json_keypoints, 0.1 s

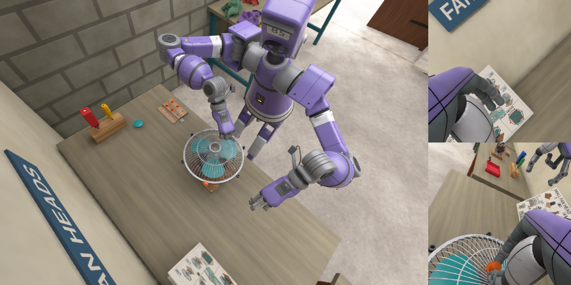R 352 38 301, 0 1 -100, 34 94 1, 3, tips 16 34 124, 16 58 125, 6 45 63, -10 43 56. L 478 320 359, 10 -3 -99, -96 25 -10, 64, tips 15 -7 124, 24 -86 125, 7 -87 125, -10 -40 66. Base. Camera 760 291 1040, -41 -30 -86, -70 71 8
{"right": {"points": [352.1, 37.1, 421.3, 347.7, 27.9, 301.2, 355.5, 49.1, 301.4], "thumb": [15.6, 34.1, 123.7], "index": [15.9, 58.2, 125.0], "middle": [6.3, 45.2, 63.0], "ring": [-9.9, 43.0, 55.7]}, "left": {"points": [465.7, 323.5, 478.4, 437.1, 330.8, 354.7, 518.3, 309.6, 363.4], "thumb": [15.2, -6.7, 124.4], "index": [23.9, -85.7, 125.3], "middle": [6.7, -86.5, 125.4], "ring": [-9.9, -40.2, 66.0]}, "base": [0.0, 0.0, 0.000]}

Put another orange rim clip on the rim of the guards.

{"right": {"points": [363.2, 77.7, 418.3, 358.9, 71.0, 298.1, 368.9, 88.3, 298.5], "thumb": [16.5, 41.2, 121.8], "index": [17.0, 51.7, 123.3], "middle": [6.2, 45.2, 62.9], "ring": [-9.9, 43.0, 55.6]}, "left": {"points": [465.5, 323.6, 478.5, 436.8, 330.8, 354.8, 518.3, 309.5, 363.6], "thumb": [15.3, -6.5, 124.3], "index": [23.8, -85.3, 125.3], "middle": [6.7, -86.7, 125.4], "ring": [-9.9, -40.2, 66.1]}, "base": [0.0, -0.1, 0.000]}
